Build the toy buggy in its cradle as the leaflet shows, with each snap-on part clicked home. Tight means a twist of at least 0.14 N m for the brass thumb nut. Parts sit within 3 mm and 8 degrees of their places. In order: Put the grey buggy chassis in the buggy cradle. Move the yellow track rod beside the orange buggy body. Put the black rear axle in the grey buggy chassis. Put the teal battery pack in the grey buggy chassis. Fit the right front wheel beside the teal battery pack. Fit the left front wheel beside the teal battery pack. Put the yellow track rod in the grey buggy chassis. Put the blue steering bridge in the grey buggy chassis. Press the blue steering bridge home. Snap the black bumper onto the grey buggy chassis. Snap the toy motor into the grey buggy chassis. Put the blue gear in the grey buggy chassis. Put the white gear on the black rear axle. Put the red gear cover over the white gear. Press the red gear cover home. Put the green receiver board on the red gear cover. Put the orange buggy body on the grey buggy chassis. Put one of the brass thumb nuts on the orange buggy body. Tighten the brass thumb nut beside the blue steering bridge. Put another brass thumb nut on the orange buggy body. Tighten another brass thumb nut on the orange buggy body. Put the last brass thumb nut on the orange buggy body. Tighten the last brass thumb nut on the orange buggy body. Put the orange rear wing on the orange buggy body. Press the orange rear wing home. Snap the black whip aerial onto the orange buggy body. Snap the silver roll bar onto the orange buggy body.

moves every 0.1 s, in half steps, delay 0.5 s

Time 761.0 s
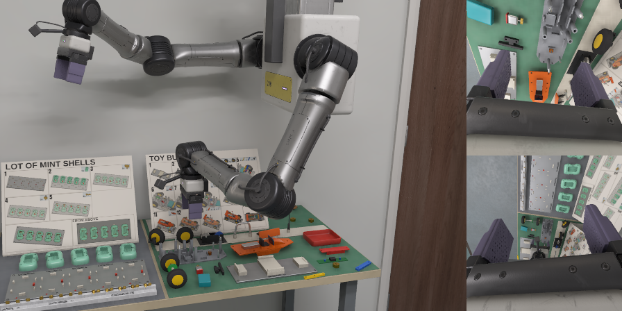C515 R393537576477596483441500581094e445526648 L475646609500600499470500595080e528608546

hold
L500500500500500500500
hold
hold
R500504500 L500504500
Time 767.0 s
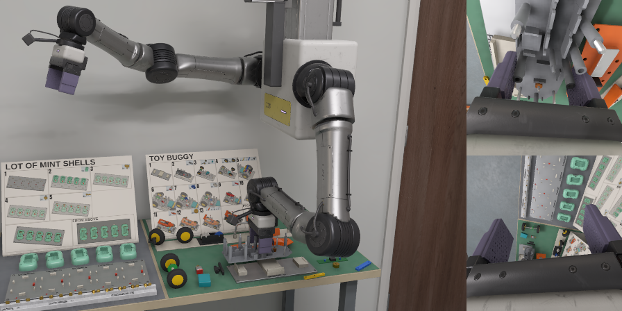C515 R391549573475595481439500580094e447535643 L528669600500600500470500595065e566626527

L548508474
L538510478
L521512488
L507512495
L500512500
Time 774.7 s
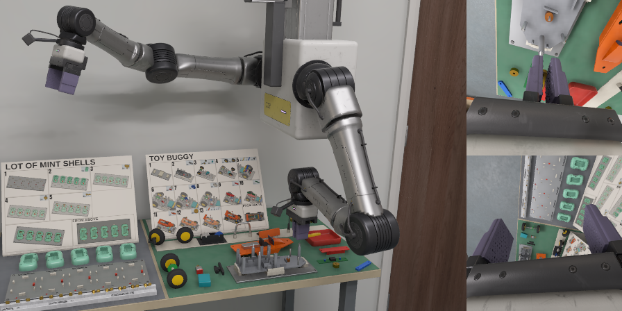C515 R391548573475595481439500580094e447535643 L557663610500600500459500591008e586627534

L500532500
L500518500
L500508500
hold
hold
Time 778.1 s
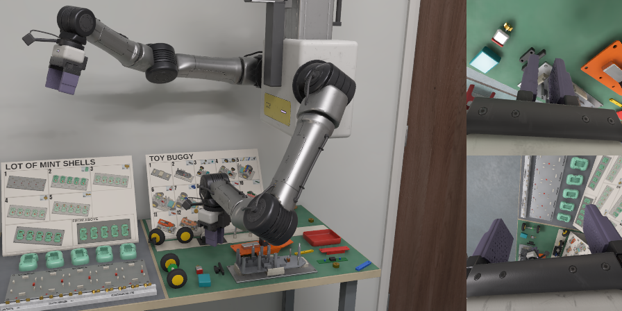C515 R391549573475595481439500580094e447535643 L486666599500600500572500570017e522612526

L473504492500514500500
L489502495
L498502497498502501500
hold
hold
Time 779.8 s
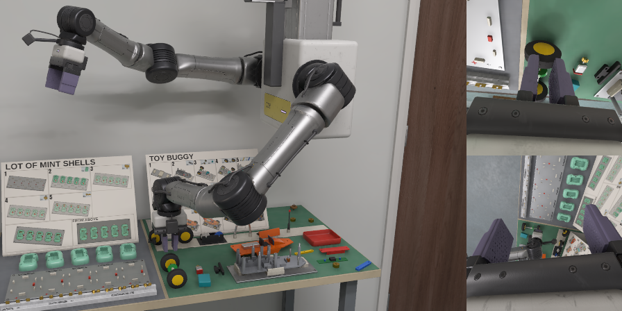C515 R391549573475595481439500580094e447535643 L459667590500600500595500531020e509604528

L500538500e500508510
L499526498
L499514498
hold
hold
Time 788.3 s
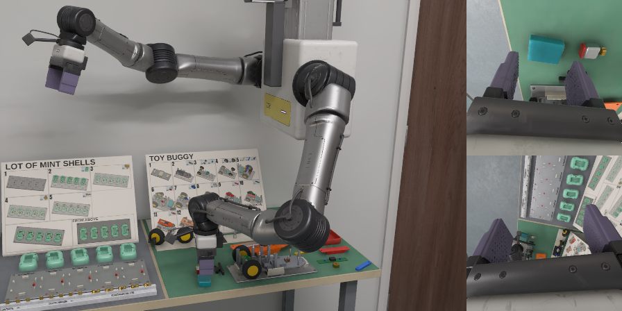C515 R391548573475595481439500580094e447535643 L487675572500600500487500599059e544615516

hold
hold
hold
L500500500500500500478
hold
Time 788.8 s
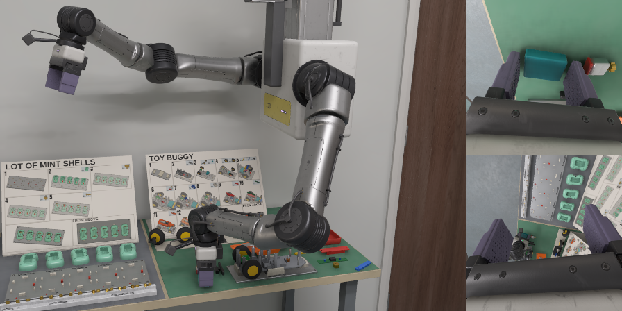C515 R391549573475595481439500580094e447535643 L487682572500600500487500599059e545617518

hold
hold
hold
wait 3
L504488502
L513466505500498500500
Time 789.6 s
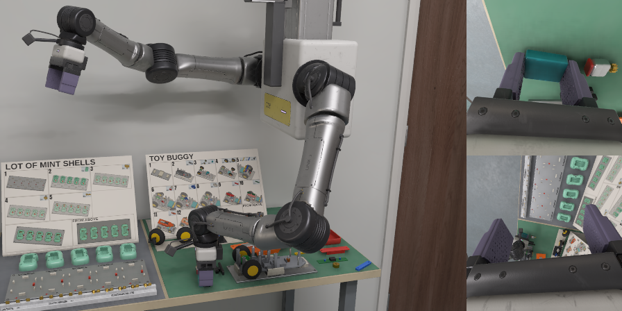C515 R391549573475595481439500580094e447535643 L487682572500600500487500599047e545617518

L534448513500496500500
L559438525500494500500
L578440536500494500500
L588446539499492498500e536502492
L593454540499492498500
L595458541500492500500
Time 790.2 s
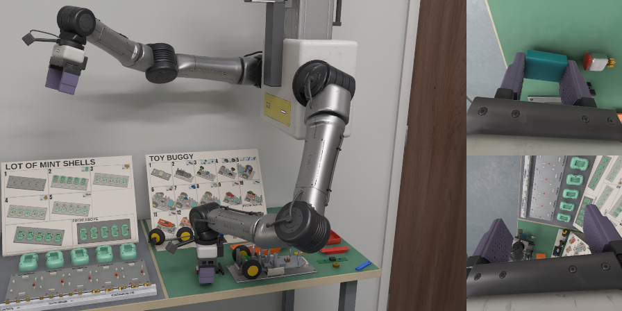C515 R391549573475595481439500580094e447535643 L488677573500600500486500599047e547616516

L599466543502494499500
L599472543502494499500
L600482542499494498500
L600496542499492498500e553518524
L585514538500492500500e548512520
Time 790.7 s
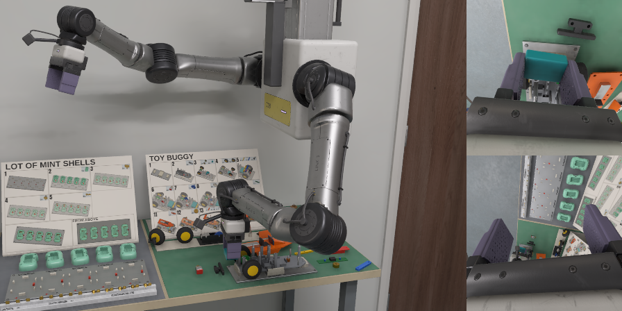C515 R391548573475595481439500580094e447535643 L510662582499600500479500598047e557617515

L556530524
L528534512500498500500
L513522505
L507510503
hold
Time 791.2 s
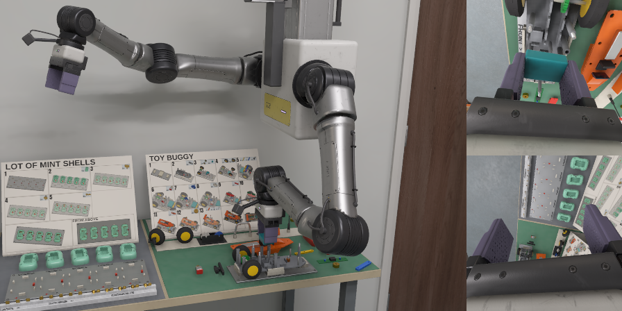C515 R391549573476595481439500580094e447535643 L536658594500600500473500596047e571622520

hold
hold
L499516498500498500500
L499534498
L500542500
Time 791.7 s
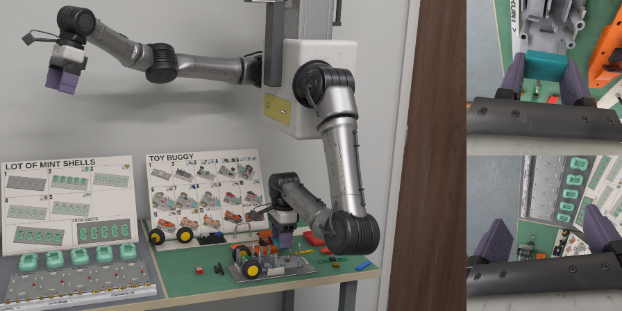C515 R391549573475595481439500580094e447535643 L543663596500600500471500596047e575622521

L500540500
L500532500
L500522500
L500514500
L500510500
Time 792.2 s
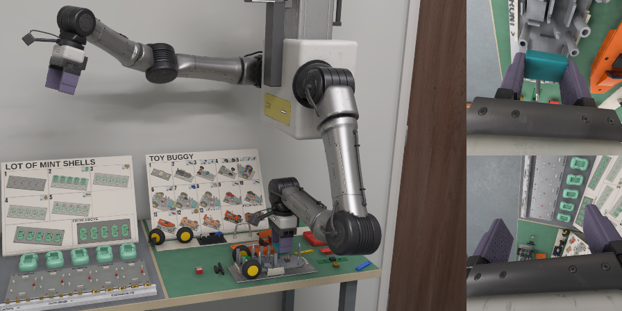C515 R391549573475595481439500580094e447535643 L543669596500600500470500595047e576622522

L500508500
L500508500
L500506500
hold
hold
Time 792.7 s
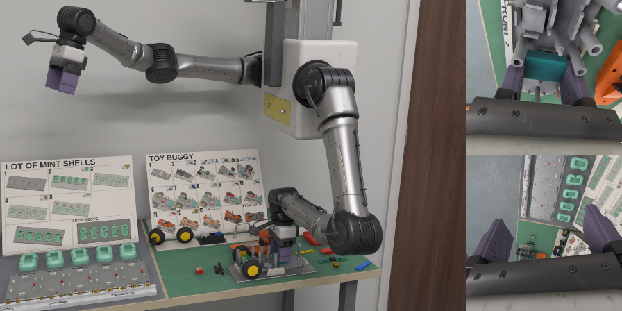C515 R391549573475595481439500580094e447535643 L543675596500600500470500595047e576622522

L500500500500500500510
L500500500500500500508
hold
hold
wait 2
L500494500
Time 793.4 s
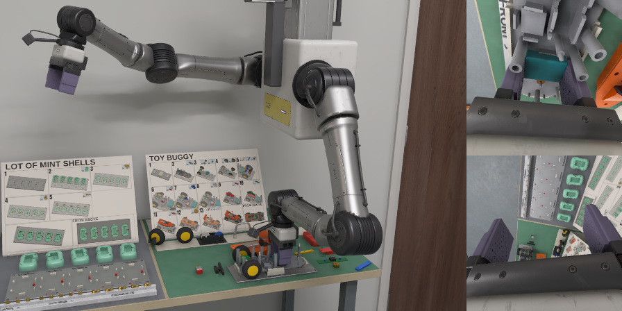C515 R391549573475595481439500580094e447535643 L542676596500600500470500595047e576622522

L500484500
L498462501e491498494
L493438505498500501500e484502499
L471434518497500507500
L438454541496500512500
L414472558496500515500
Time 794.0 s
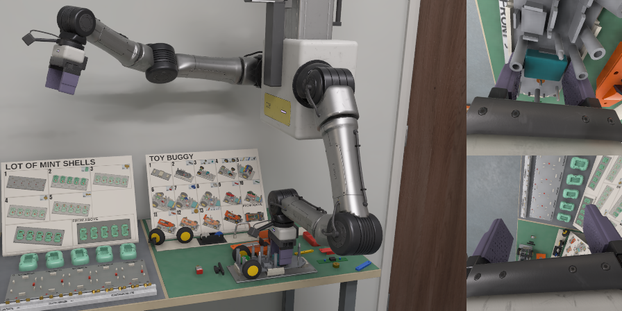C515 R391549573475595481439500580094e447535643 L542675596500600500470500595055e577622522

L404484562496500515500
L406490561494500516500e423528571
L406492561495500518500e422520569
L406494561495500518500e426514569
L407496562494500516500e430508568
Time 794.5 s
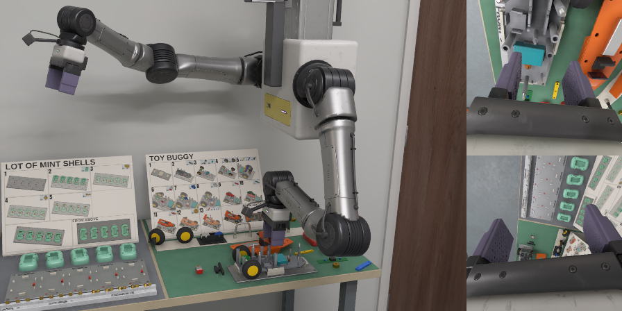C515 R391549573475595481439500580094e447535643 L531662603492600498470500596055e567627530

L407498562494500516500e433502569
L406500561495500518500e434496566
L406502561495500518500e437492563
L407506560497500517500e440488564
L417506556496500515500e450486557
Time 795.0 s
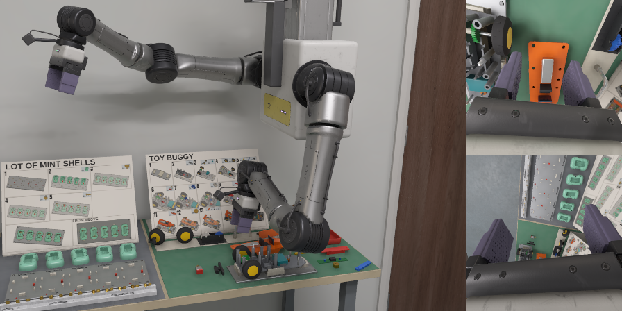C515 R391548573475595481439500580094e447535643 L504660621476597492470501595055e547632549

L437508542496502512500e460486545
L459508529499502508500
L479506515501500504500
L492502506
L497500502
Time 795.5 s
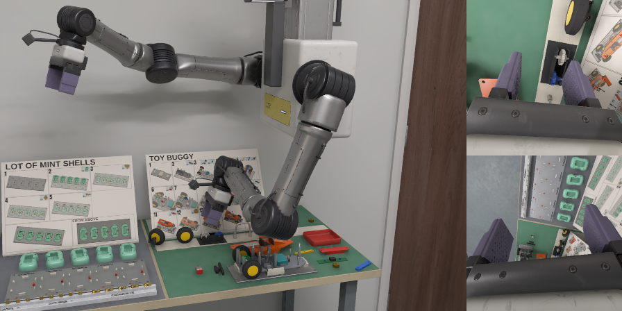C515 R391549573475595481439500580094e447535643 L482661635464592488470500595055e531630567

hold
hold
hold
hold
hold
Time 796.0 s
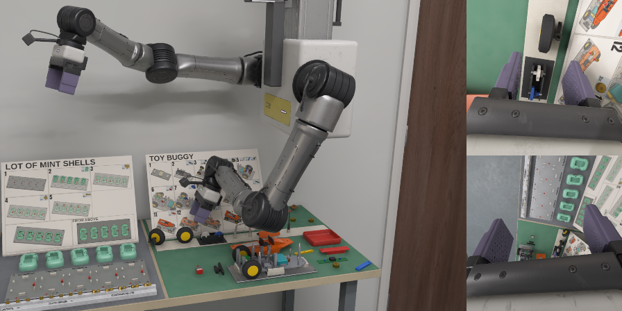C515 R391549573475595481439500580094e447535643 L475662640460591488470500595055e527629571

L502502499
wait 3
L491504497500500500473
L482508495
L478508493
L478508493
L478510493
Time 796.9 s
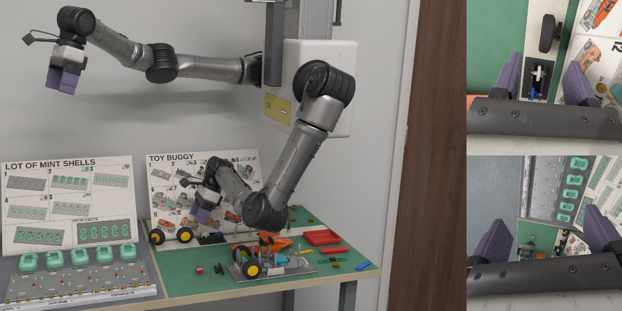C515 R391549573475595481439500580094e447535643 L476662640460591488470500595055e527629571

L479512495
L483520497
L489526498
L496530498
L499528498
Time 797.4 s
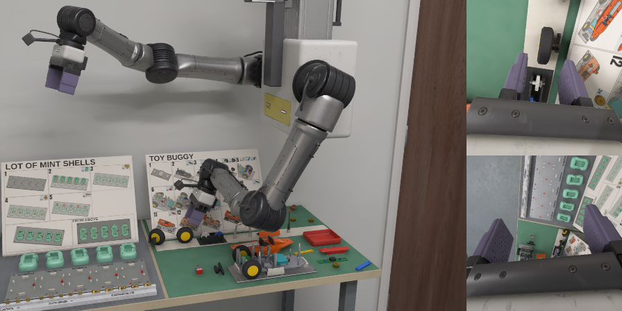C515 R391549573475595481439500580094e447535643 L470665638460591488470500595028e525628571

L502520499
L500512500
hold
hold
hold
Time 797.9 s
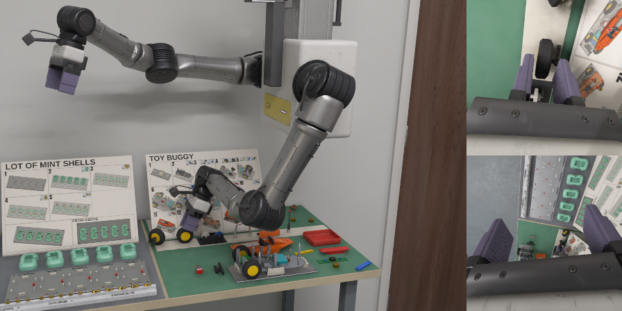C515 R391549573475595481439500580094e447535643 L468671637460591488470500595028e526628571

L500500500500500500480
hold
hold
hold
hold
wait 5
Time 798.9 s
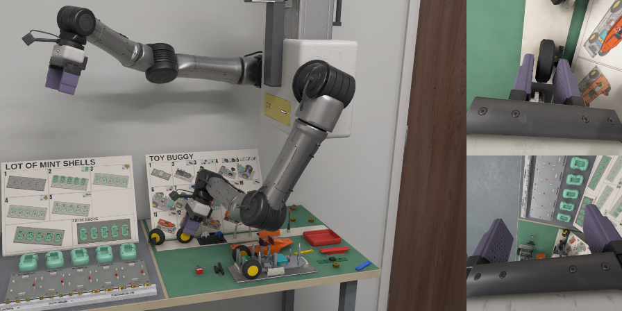C515 R391549573475595481439500580094e447535643 L468673637460591488470500595028e526628572

L500494500e493498497
L500484500e492496496
L500476500e492496496
L500474500
L511472495
L530468484
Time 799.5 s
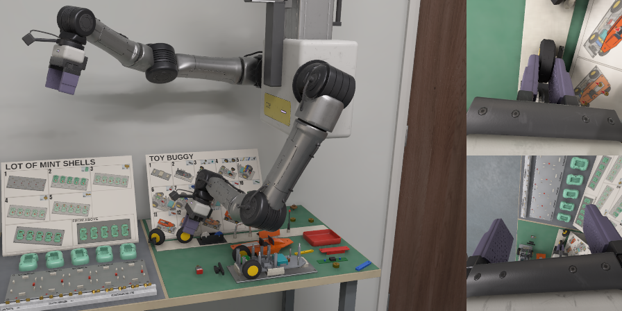C515 R391549573475595481439500580094e447535643 L468673637460591488470500595017e526628571

L554468469
L575470457
L589472450e549514441
L595474448e551510437
L595478448e555508439
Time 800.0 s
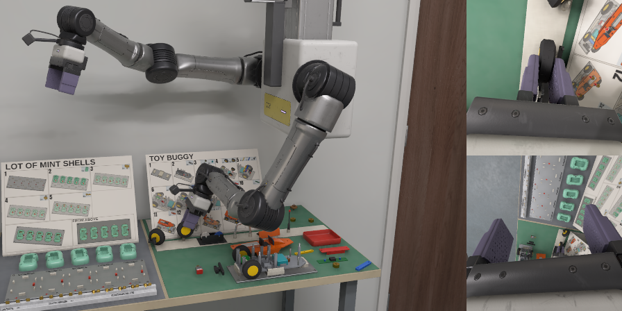C515 R391549573475595481439500580094e447535643 L469666636460591488470500595017e526628568

L595482448e559506442
L597484447e562502442
L597486447e564498441
L597488447e565494440
L597490447e568488440
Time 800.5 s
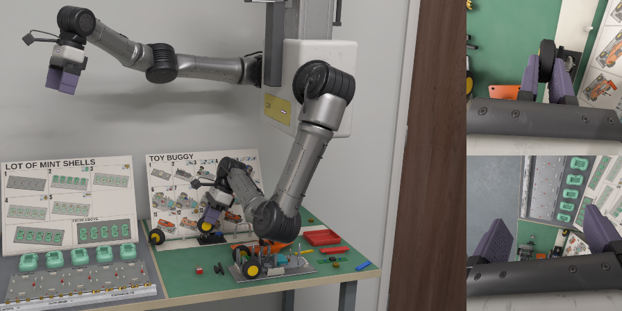C515 R391548573475595481439500580094e447535643 L493657623460591488471499596017e539631553

L599492446e570484439
L599496446e571478438
L597498447e570472436
L595502448e570464436
L595508448e570456436
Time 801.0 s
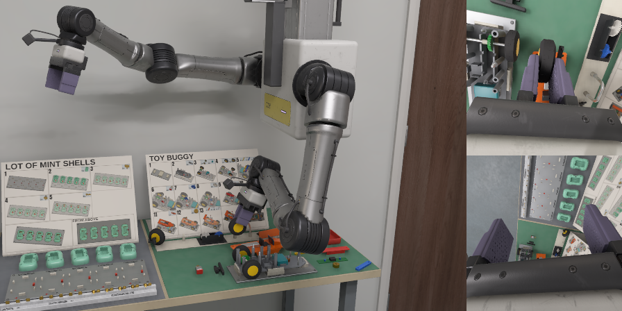C515 R391549573475595481439500580094e447535643 L516654611460591488471499596017e556630538

L594516446e567450436
L581526456e554454448
L556536468e535468466
L530534484e517482483
L514522492
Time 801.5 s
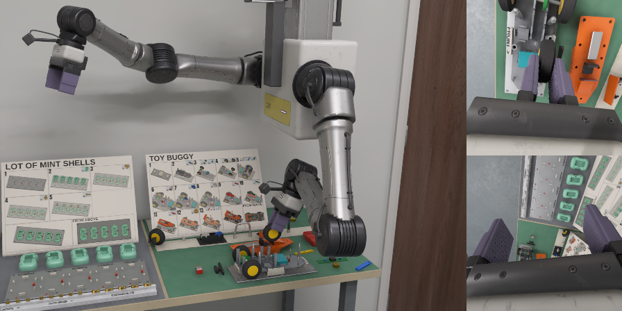C515 R391548573475595481439500580094e447535643 L542653597460591488470500596017e575622521

L506510498
L502504499
hold
hold
L500512500
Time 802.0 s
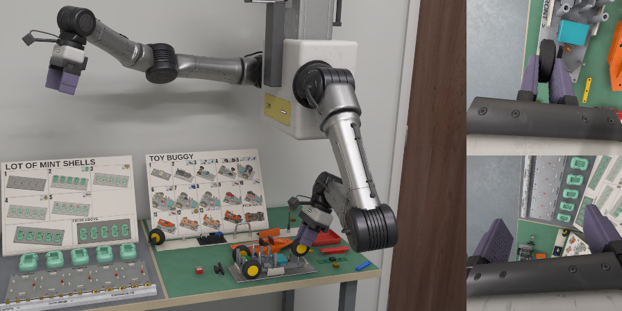C515 R391549573475595481439500580094e447535643 L558660588460591488470500595017e583614512

L499522498
L500520500
L500512500
L500510500
L500510500
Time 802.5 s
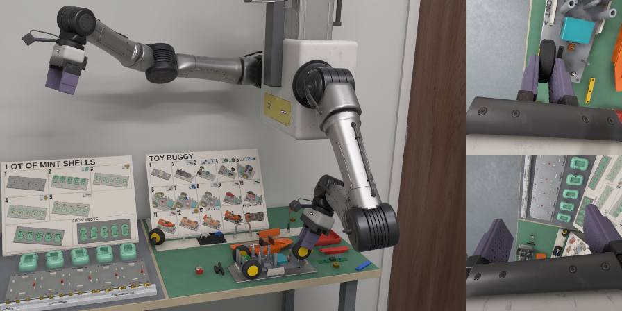C515 R391549573475595481439500580094e447535643 L558663588460591488470500595017e584614512

hold
hold
hold
L500508500
L500518500
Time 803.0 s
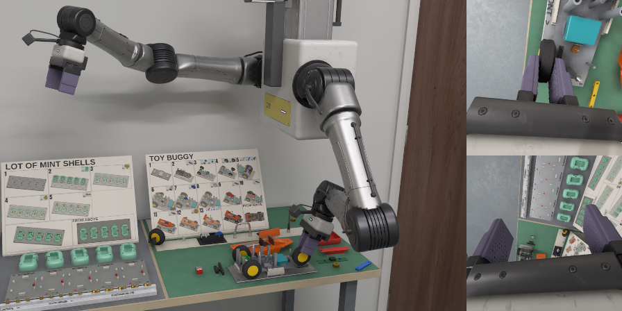C515 R391549573475595481439500580094e447535643 L558666588460591488470500595017e583614513

L500520500
L500518500
L500516500e491502501
L500512500
L500506500
hold
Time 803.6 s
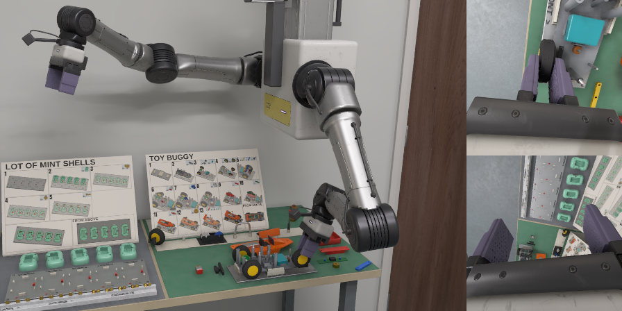C515 R391549573475595481439500580094e447535643 L558669588460591488470500596017e583614513

hold
L500502500500500500510
L500502500500500500506
hold
hold
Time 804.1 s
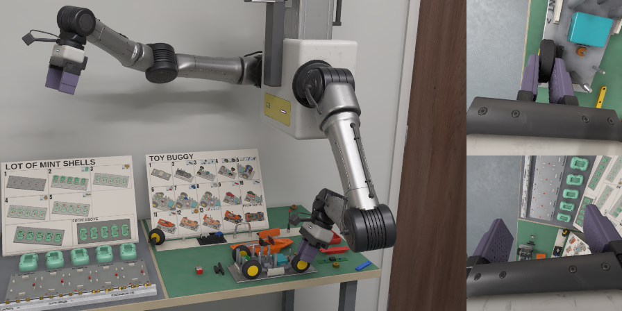C515 R391549573475595481439500580094e447535643 L558672588460591488470500595017e582615513

L500498500
L500488500
L498474501500504500500
L489454505500518500500
L476438512499534498500
L452438522500554497500e443494481
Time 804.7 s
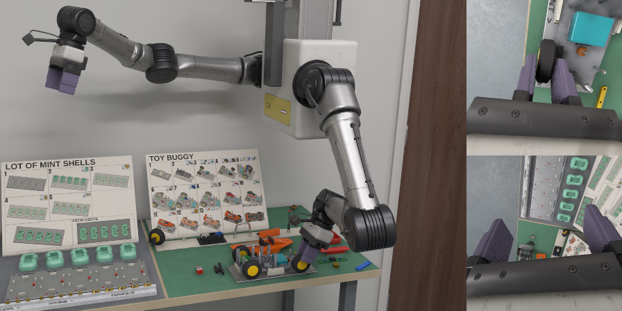C515 R391549573475595481439500580094e447535643 L558672588460591488470500595023e582615513

L431450531499570496500e411496481
L416460537499578496500e392496488
L415468539499578496500e381490493
L417472541499578496500e371482497
L415476539498578497500e365470502
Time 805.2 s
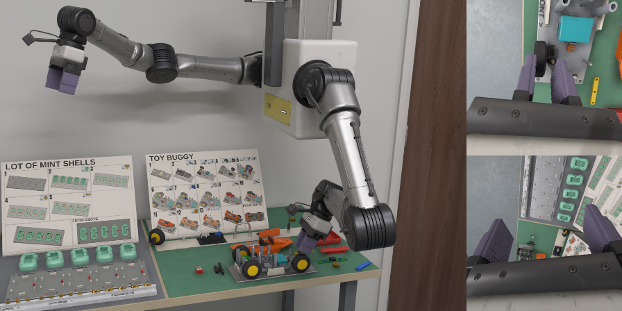C515 R391549573475595481439500580094e447535643 L555661590459591495488500599023e577613510

L414478538497578495500e359456508
L413480536495578496500e358444513
L414480538496578498500e362432518
L416484537496578498500
L415484535495578496500
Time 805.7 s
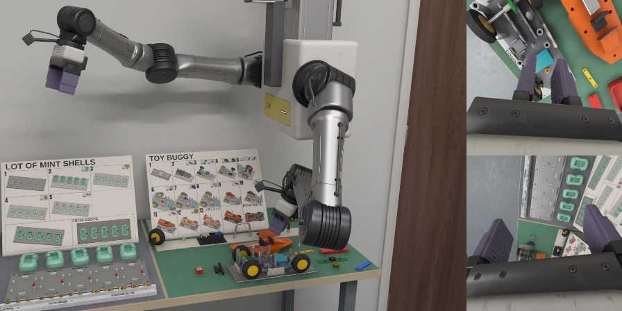C515 R391549573475595481439500580094e447535643 L534652599469593521555500583023e545609508

L415486535496578498500
L416486534496578498500
L415488532496578501500
L414486533496578501500
L415488532496580501500
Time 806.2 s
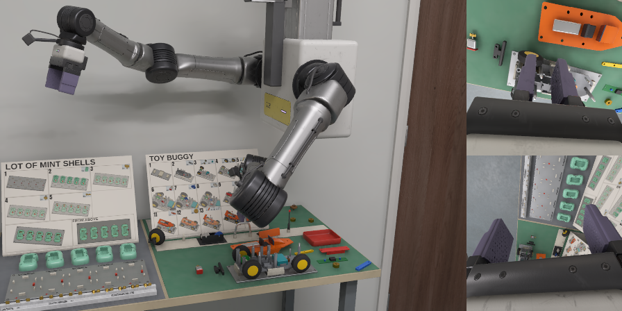C515 R391549573475595481439500580094e447535643 L511647609491594532597501526023e509591515

L414490531495580503500
L414492531496578505500
L412492532498578504500
L411492533498580504500
L410494531498580504500
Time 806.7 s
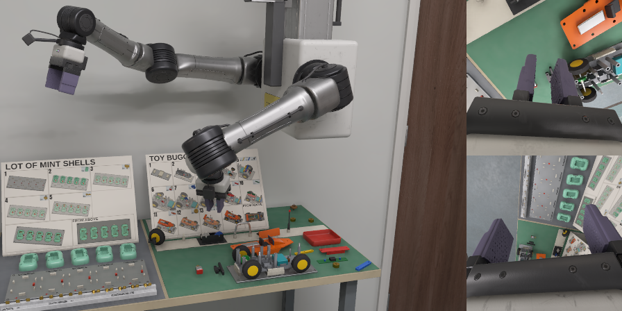C515 R391549573475595481439500580094e447535643 L487643618513596526590500456023e486570531

L410496531499578506500
L410500531500578507500
L411500530500576507500
L423504527499566506500
L440506520501552504500
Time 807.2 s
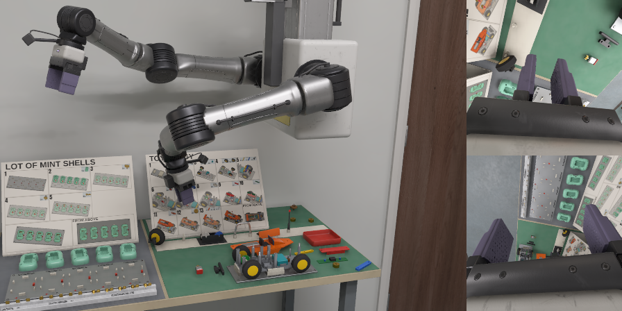C515 R391549573475595481439500580094e447535643 L461641627523597507531500405023e477565553

L464506511501532504500
L482504505500516503500
L494502502500506503500
Le497492502
L499500498
